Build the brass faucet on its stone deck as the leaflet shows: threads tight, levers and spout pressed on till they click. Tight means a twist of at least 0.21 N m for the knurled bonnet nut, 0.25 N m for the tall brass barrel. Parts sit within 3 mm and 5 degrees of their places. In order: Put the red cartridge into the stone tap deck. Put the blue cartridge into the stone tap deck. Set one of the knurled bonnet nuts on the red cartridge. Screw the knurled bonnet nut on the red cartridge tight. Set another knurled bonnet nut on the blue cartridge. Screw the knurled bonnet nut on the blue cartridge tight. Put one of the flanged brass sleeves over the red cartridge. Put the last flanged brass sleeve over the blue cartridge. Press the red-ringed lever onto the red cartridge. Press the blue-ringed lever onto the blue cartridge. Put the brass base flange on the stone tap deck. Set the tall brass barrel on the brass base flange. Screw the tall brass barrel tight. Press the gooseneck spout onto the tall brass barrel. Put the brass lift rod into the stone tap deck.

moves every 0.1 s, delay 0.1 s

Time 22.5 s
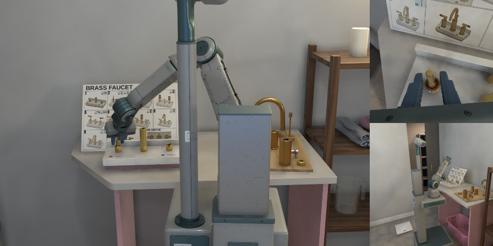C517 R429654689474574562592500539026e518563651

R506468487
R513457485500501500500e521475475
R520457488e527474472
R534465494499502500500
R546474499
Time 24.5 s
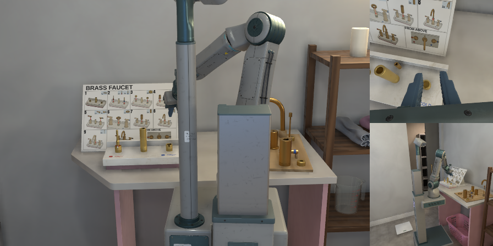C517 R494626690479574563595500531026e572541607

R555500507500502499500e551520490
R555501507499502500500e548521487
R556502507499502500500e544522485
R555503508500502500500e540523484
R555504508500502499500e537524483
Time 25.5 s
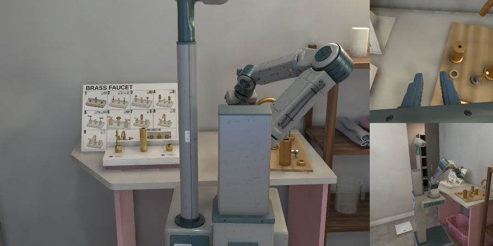C517 R553630700483575564597500525026e614567592

R551519510500503500500
R548524511
R538531511500502499500
R527537510500502499500e512517509
R513535510
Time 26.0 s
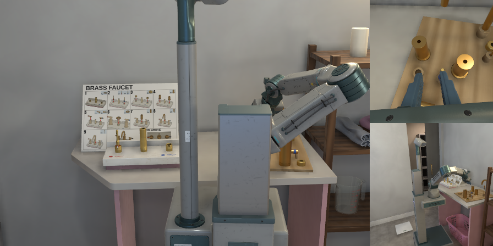C517 R577643706486575564598500521026e623578592

R503529511500501500500
R499517508
R498506503
hold
hold
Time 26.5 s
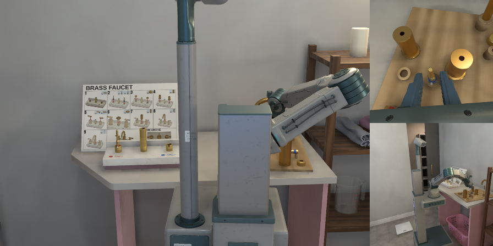C517 R579654709487575564598500520026e624581597

R499509503
R499518507
R499521509
R499519508e506515514
R498515506e506514511
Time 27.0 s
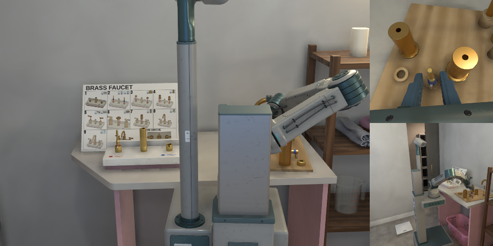C517 R578660712487575564598500520026e626585603

R499511505
R499505503
hold
hold
R500500500500500500474
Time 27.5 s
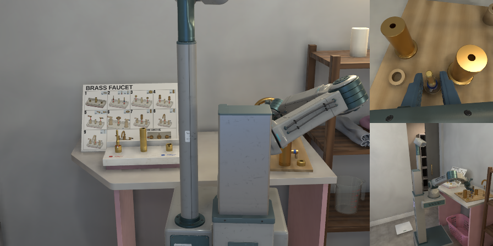C517 R578664714487575564598500520026e627588605

hold
hold
hold
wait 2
R499484500
R495468499e489478491
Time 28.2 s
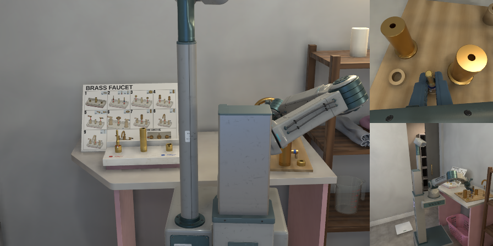C517 R578662714487575565598500520011e626586605

R482459495500499500500e486474491
R470460493500498500500
R459464492500498500500
R453470491500498500500
R450476490500498500500e481477508
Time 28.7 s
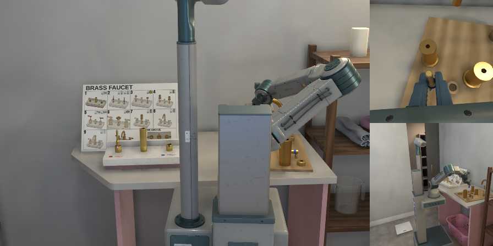C517 R561642710485575564597500523011e616571603

R449480489500498500500e480479511
R448483489500498500500e478479513
R446485489500498500500e475479515
R446488489500498500500
R446490489
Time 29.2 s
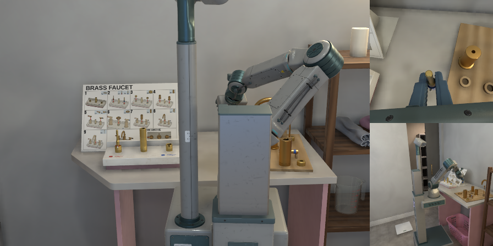C517 R533633704483575564597499526011e603560610

R445493489500498500500
R445495489500498500500
R445497489500498500500
R445500488e460485520
R445505488500498500500e457487521
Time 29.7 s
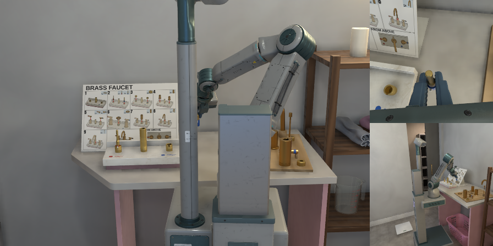C517 R504631697482575563596499528011e583549619

R447510489
R453517490500498500500
R460524492e463500527
R476528495500498501500
R489527498
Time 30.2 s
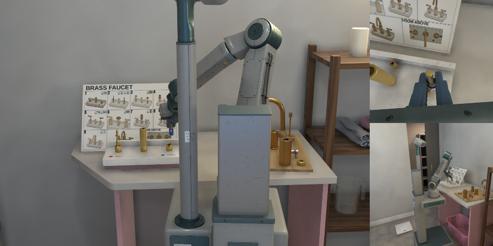C517 R481642692480575563595499531011e561547631

R498516498
R500506499
hold
hold
hold
R500501501
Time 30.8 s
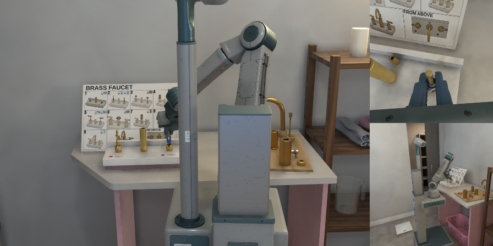C517 R480646692479575563595500532011e560549635

R501502502499499500500
R501504501
R501505500
R500506500
R499506500
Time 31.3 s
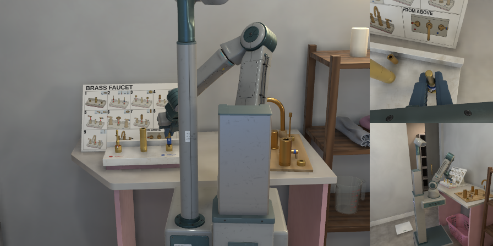C517 R481648692479576562595500533011e561550637

R500505500
R501505500
R500505500
R500506500
R500506500
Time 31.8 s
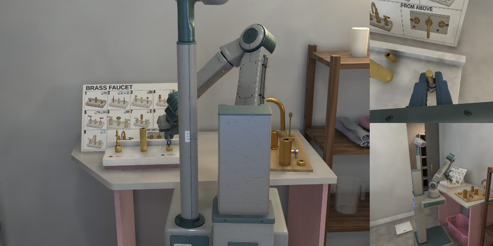C517 R480651692479576562594500533011e560552640

R500505500
R500505500
R500506500
R500505500
R500503500
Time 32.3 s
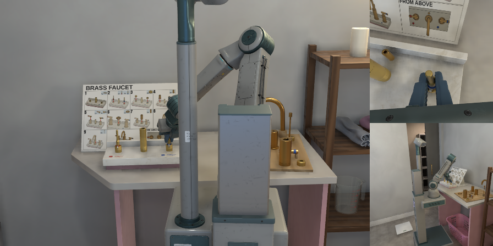C517 R480654692478575562594500533011e560554643

hold
hold
R500501500
R501500500500500500514
R501499500
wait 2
R500500500
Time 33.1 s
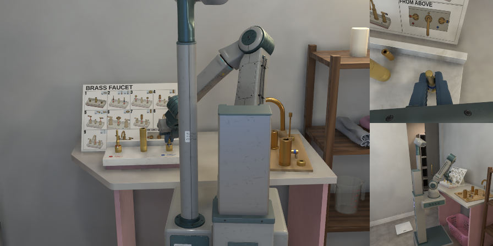C517 R481654692478575562594500533011e560554643

hold
hold
hold
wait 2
R502484494e503488481
R505467488e505476459
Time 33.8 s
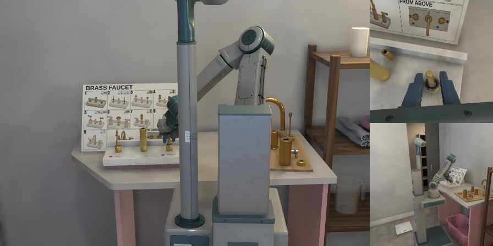C517 R481654692478575562594500533025e560552640

R512457486498501500500e510473446
R519458491495501499540e521483452
R532466503494501498540e539500472
R543475513493501498524
R550484519493501498500
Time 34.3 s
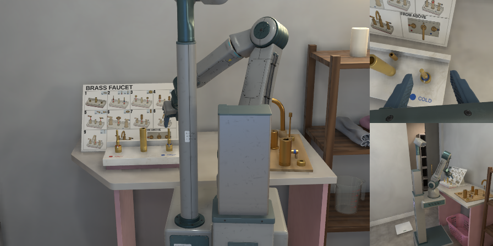C517 R492633689481579558595500531067e576547621

R552488521493501498500
R552490521493501498500
R552492521493501498500
R552495522493501498500
R551496522493502498500
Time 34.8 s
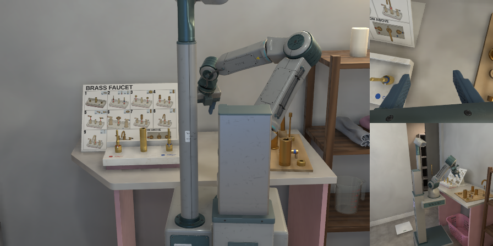C517 R519628701485587547595500530067e598560621

R552497522493502498500
R552498522494501498500
R552498523494501498500e517520505
R552499523493502498500e513518508
R551501522493502498500e510516510
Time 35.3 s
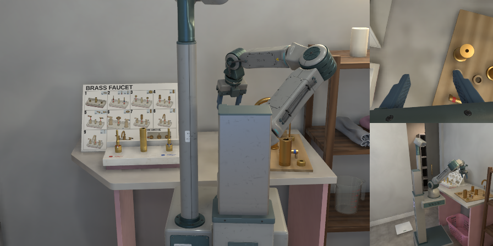C517 R547626713489593536596501527067e608570623

R551502522494501497500e508515511
R552503523494501497500
R551504523493501498500
R551506523493502498500
R551507523493502498500
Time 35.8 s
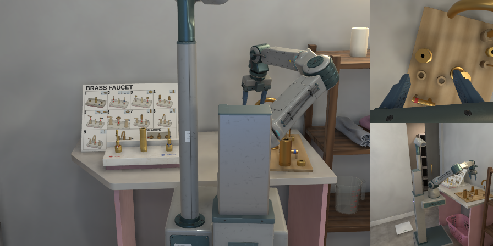C517 R574628725493597524597501525067e611578631

R551509523494501498500
R550511523494501498500
R550514522493502498500
R549517522493502497500
R546524522494501497500
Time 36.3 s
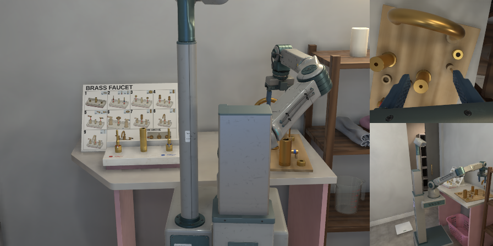C517 R601634738496599511597501523067e607589646

R541531519494501498500
R529539513494501498500
R516544507495501498500
R507541503
R502533501
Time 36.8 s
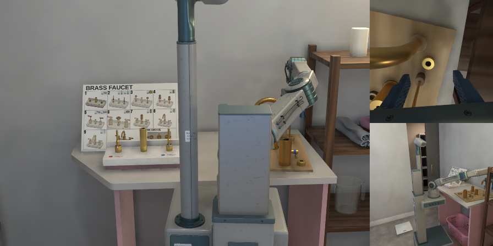C517 R617654745499600500598501521067e603604658

R500518500
R499506500
hold
hold
R500510499
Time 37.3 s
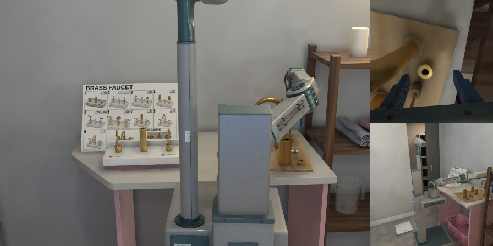C517 R617660745500600500598500521067e604605658

R500520498e507510497
R500525498500501500500e508513497
R500522499
R499518499
R500513500
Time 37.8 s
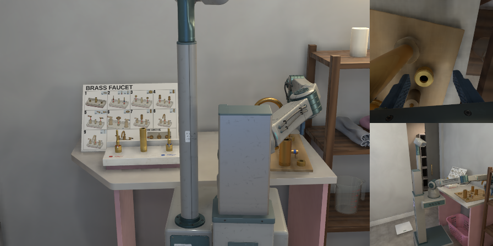C517 R617670744500600500598500520067e607610656

R500507500
hold
hold
R500500500500500500460
R500500500500500500460
